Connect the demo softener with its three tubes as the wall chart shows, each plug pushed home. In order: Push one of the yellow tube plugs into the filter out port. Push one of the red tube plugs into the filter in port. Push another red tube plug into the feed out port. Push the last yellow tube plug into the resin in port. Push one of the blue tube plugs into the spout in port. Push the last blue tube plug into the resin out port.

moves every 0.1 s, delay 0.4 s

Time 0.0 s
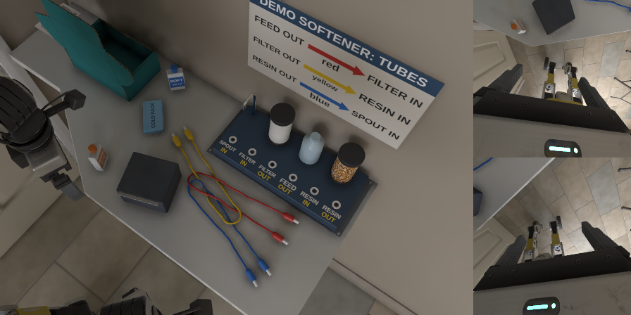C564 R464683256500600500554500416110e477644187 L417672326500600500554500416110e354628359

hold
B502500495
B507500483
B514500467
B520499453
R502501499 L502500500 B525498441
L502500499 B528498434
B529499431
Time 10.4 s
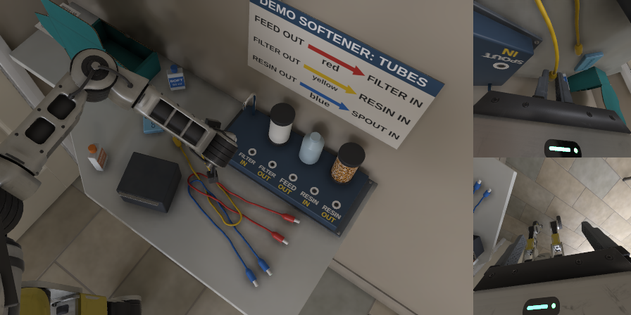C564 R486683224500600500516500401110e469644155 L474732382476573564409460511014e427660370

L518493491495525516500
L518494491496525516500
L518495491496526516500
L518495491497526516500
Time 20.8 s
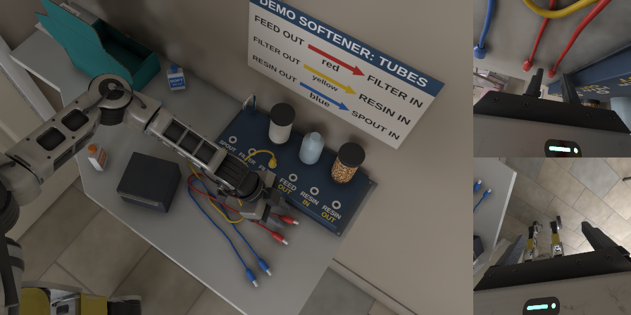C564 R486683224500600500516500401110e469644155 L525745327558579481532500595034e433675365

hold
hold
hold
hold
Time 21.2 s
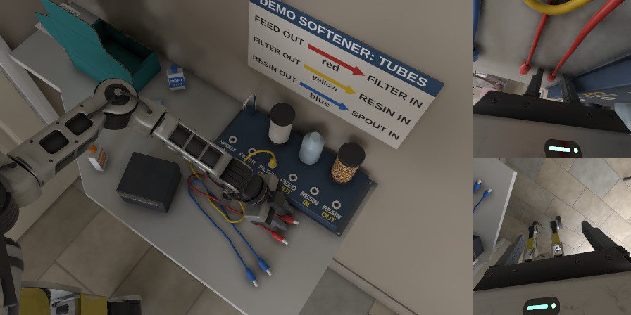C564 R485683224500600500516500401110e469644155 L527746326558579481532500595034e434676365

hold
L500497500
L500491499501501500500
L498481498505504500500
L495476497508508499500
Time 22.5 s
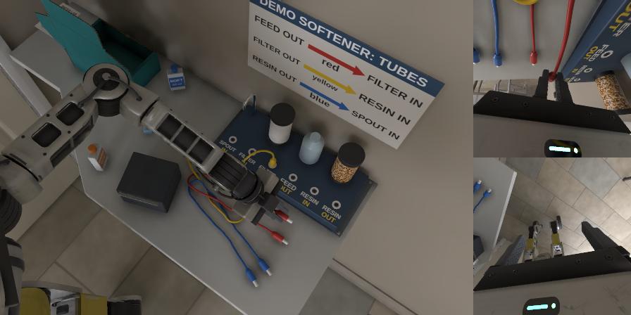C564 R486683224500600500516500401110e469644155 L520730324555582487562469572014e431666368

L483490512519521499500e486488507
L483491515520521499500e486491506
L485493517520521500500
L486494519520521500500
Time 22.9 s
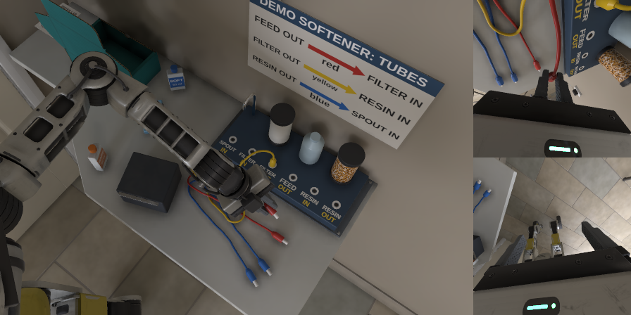C564 R486683224500600500516500401110e469644155 L513724328554584494579451537014e426661371

L487496521521521500500
L488497523521521499500
L490498525521520500500
L492500526521520500500
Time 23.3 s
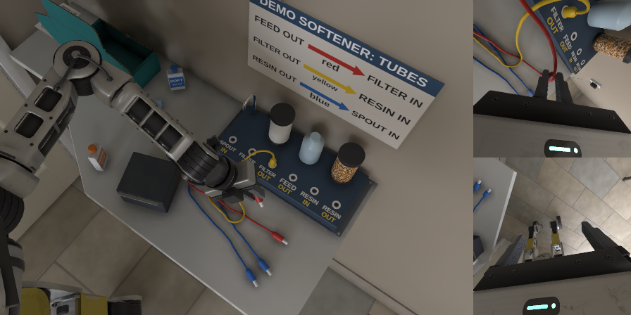C564 R486683224500600500516500401110e469644155 L506721335555584502584446495014e419658374

L495501527522519500500
L498502529523519501500
L501503531523518502500
L504505532523518502500e495498501
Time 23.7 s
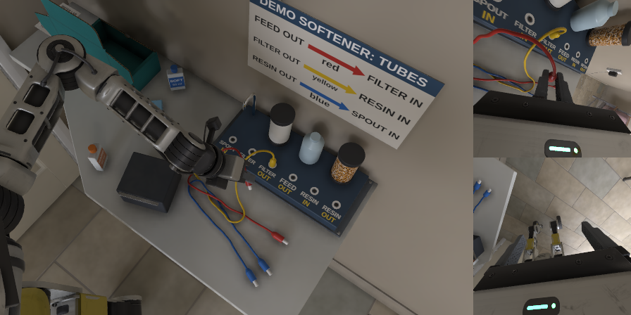C564 R486683224500600500516500401110e469644155 L502720346557581511575453453014e411658377

L507508531522517502500
L510510529521515502500
L509514523517512502500
L507516516512508501500
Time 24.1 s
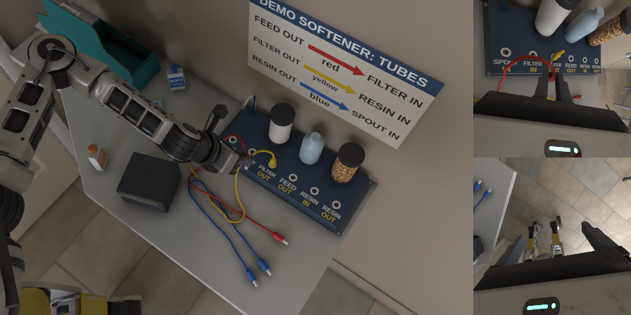C564 R486683224500600500516500401110e469644155 L502721357560577521561473425014e407658378

L503515508506504500500
L501511503
L500506501
hold
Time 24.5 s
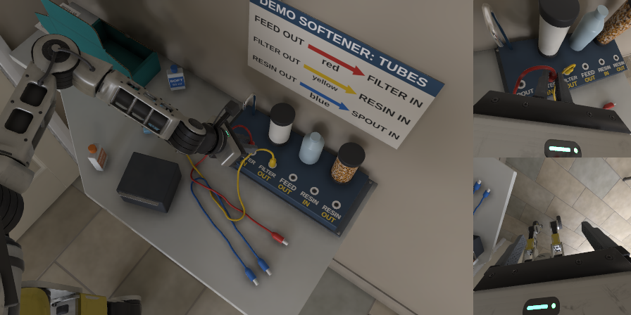C564 R486683224500600500516500401110e469644155 L506727369564571529543499410014e409659377

hold
hold
L499502500
L499505501500500499500
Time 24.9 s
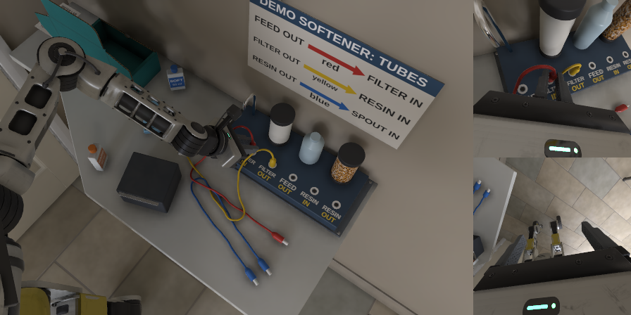C564 R486683224500600500516500401110e469644155 L506730369564571530542500409014e410660377

L499506501
L500505501
L501504501
L502503501
L500502501
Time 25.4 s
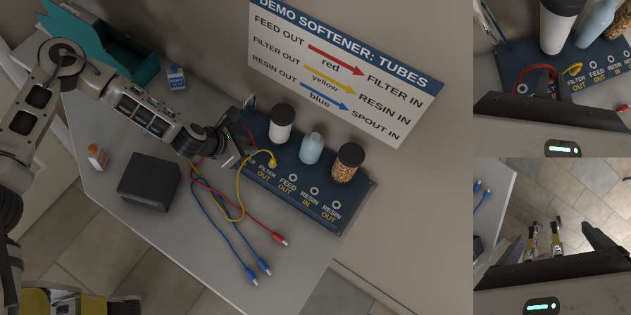C564 R486683224500600500516500401110e469644155 L506732370565570530542500409014e410661377

L498501501
L498501500
L498501499e498503501
L499501498e500503500
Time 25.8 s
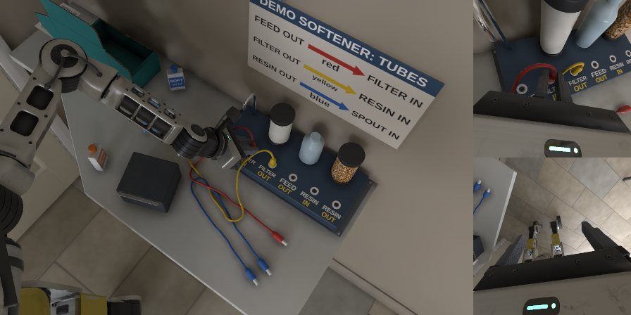C564 R486683224500600500516500401110e469644155 L506732370565570530542500409014e411661377

L500501498e501501500
L500503499e502500500
L499504500e501501500
L499505500e500501499
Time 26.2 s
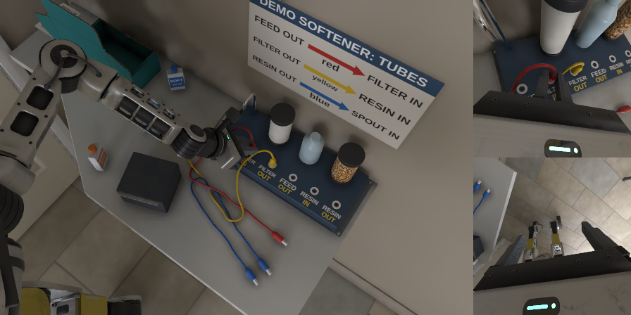C564 R486683224500600500516500401110e469644155 L506732370565570530542500409014e410662377

L499506500e500501499
hold
hold
hold
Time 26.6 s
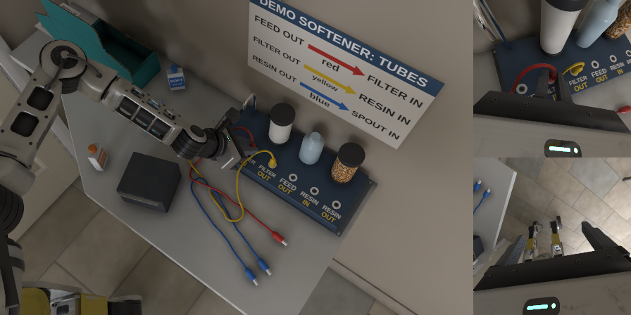C564 R486683224500600500516500401110e469644155 L506733370565570530542500409014e410662377

hold
L499507500
L499512500
L499515500
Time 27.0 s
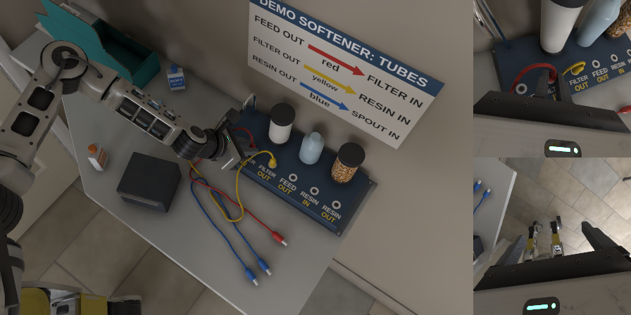C564 R486683224500600500516500401110e469644155 L506734370565570530542500409014e410662377

L499517500
L499515500499500503500
hold
L499508500
L499504500499500502500
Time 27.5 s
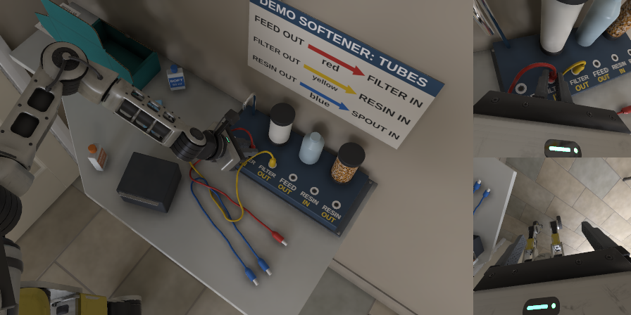C564 R485683223500600500516500401110e469644155 L506735370566569530542500409015e411663377

L499502500
L499500500
hold
hold
